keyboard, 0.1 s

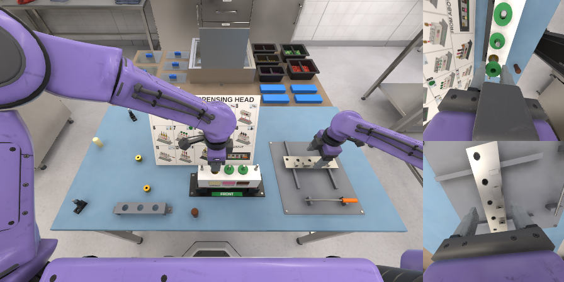R 419 627 361, 0 100 0, -1 0 -100, 72. L 13 516 277, 0 100 1, 0 1 -100, 34. Base. Head 0 55. Camera 693, 0 82 58, 100 0 0

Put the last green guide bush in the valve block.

L> f11 x10
